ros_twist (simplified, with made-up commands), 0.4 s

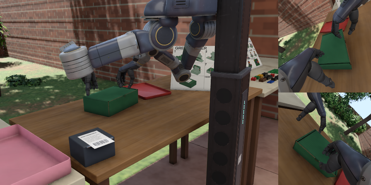R 408 -9 908, 10 2 -99, 98 17 11, 32, tips 15 24 124, 21 70 125, 4 72 125, -12 72 121, -27 74 109. L 501 136 909, -12 -5 -99, -42 91 0, 96, tips 15 12 123, 21 -106 124, 4 -106 125, -13 -106 121, -28 -104 102. Base. Camera -388 1048 1255, 54 -80 -28, -83 -55 -3

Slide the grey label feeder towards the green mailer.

right_twist: {linear: {x: 0.000, y: 0.001, z: 0.000}, angular: {x: 0.00, y: 0.00, z: 0.00}}
right_gripper: {position: 0.034}
right_thumb: {thumb_x: -0.001, thumb_y: -0.008, thumb_z: 0.003}
right_index: {index_x: 0.000, index_y: 0.005, index_z: 0.001}
right_middle: {middle_x: 0.000, middle_y: 0.000, middle_z: 0.000}
right_ring: {ring_x: 0.000, ring_y: 0.000, ring_z: 0.000}
right_little: {little_x: 0.000, little_y: 0.000, little_z: 0.000}
left_twist: {linear: {x: -0.179, y: 0.200, z: 0.000}, angular: {x: 0.05, y: -0.06, z: -0.48}}
left_gripper: {position: 0.096}
left_thumb: {thumb_x: 0.000, thumb_y: 0.000, thumb_z: 0.000}
left_index: {index_x: 0.000, index_y: 0.000, index_z: 0.000}
left_middle: {middle_x: 0.000, middle_y: 0.000, middle_z: 0.000}
left_ring: {ring_x: 0.000, ring_y: 0.000, ring_z: 0.000}
left_little: {little_x: 0.000, little_y: 0.000, little_z: 0.000}
cmd_vel: {linear: {x: 0.000, y: 0.000}, angular: {z: 0.000}}
